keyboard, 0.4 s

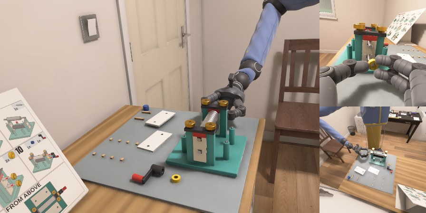R 154 364 763, -51 12 -85, -86 -4 51, 9, tips 0 -18 159, 15 13 160, -15 13 160. Camera 429, -3 38 92, 100 8 0

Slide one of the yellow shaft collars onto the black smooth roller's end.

> d3 s5 k3 x9
